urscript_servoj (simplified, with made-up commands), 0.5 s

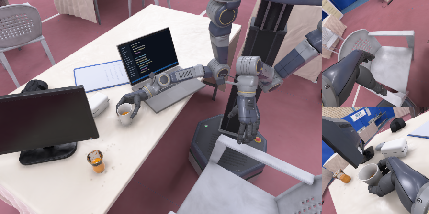R joints 56 -5 -6 92 47 -21 28, 456 -502 53, 93 8 -36, 8 -100 -1, 45, tips 15 18 124, 21 79 125, 4 77 125, -12 74 121, -28 74 109. L joints -71 35 32 95 -48 -102 52, 429 -45 123, -3 -12 -99, -87 -49 9, 96, tips 15 12 123, 21 -106 124, 4 -106 125, -13 -107 122, -28 -104 102. Torso joints 527. Camera 1036 -118 789, -66 -25 -71, -35 94 0
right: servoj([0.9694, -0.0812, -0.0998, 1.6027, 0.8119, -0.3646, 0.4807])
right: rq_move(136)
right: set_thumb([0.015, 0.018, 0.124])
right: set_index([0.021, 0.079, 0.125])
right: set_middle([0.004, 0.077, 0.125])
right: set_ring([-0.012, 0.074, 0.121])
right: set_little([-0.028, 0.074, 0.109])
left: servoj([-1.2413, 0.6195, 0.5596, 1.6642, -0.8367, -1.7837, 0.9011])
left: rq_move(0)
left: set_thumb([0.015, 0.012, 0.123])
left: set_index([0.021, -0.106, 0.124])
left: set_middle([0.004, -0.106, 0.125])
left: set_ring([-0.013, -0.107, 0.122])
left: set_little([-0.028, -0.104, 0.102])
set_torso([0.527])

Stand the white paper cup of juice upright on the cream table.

right: servoj([0.9670, -0.0797, -0.0989, 1.5951, 0.8217, -0.3603, 0.4701])
right: rq_move(175)
right: set_thumb([0.016, 0.026, 0.123])
right: set_index([0.021, 0.074, 0.125])
right: set_middle([0.004, 0.074, 0.125])
right: set_little([-0.027, 0.074, 0.109])
